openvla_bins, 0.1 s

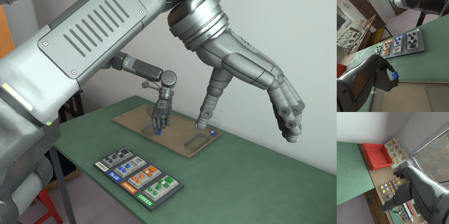R 107 17 381, 3 90 44, 99 4 -14, 96, tips 15 -12 123, 21 106 124, 4 106 125, -13 107 122, -28 104 102. L -42 80 1140, 0 90 45, 28 -43 86, 11, tips 15 -29 124, 15 -66 125, 7 -43 65, -10 -41 57, -22 -40 52. Base. Camera 661, -3 -89 -45

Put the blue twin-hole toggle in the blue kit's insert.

128 128 128 128 128 128 255 128 128 128 128 128 128 128 128 128 128 128 128 128 128 128 124 131 122 131 151 141 0 128 128 128 128 128 128 128 128 128 128 128 128 128 128 128 128 128 128
